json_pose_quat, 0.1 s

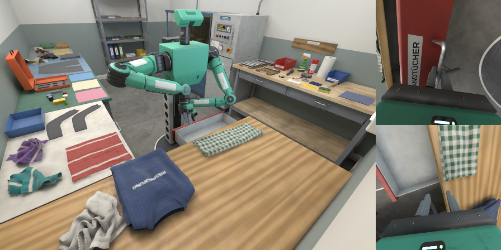R 448 -232 938, 34 -3 -94, 94 -6 34, 41. L 255 4 716, 77 1 -64, -64 0 -77, 12. Base. Camera 1184 -765 1555, -66 48 -58, 57 82 3
{"right": {"position": [0.448, -0.232, 0.938], "rotation": [0.128, 0.719, 0.673, 0.118], "gripper": 0.041}, "left": {"position": [0.255, 0.004, 0.716], "rotation": [0.303, -0.643, 0.637, -0.298], "gripper": 0.012}, "base": [0.000, 0.000, 0.000]}

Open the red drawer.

{"right": {"position": [0.447, -0.232, 0.938]}, "left": {"position": [0.242, 0.004, 0.715], "rotation": [0.299, -0.644, 0.640, -0.295], "gripper": 0.000}}
